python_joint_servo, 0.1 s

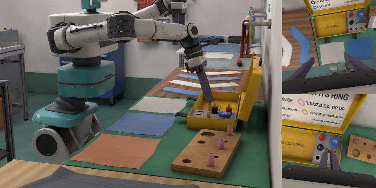R joints 102 27 -102 88 -97 74 -117, 586 -115 906, 34 0 -94, 1 -100 0, 11. L joints 113 35 -79 97 -67 111 -112, 413 155 1092, 0 0 -100, 0 -100 0, 128. Torso joints 302. Base. Camera 740 -1544 1265, -28 93 -23, 96 28 -1
right.servo_j([1.775, 0.467, -1.788, 1.542, -1.697, 1.286, -2.041])
right.gripper.move(0.011)
left.servo_j([1.973, 0.617, -1.371, 1.692, -1.167, 1.943, -1.955])
left.gripper.move(0.128)
torso.move(0.302)
base.move(0.000, 0.000, 0.000)

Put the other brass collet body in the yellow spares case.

right.servo_j([1.757, 0.470, -1.796, 1.548, -1.714, 1.267, -2.034])
right.gripper.move(0.008)
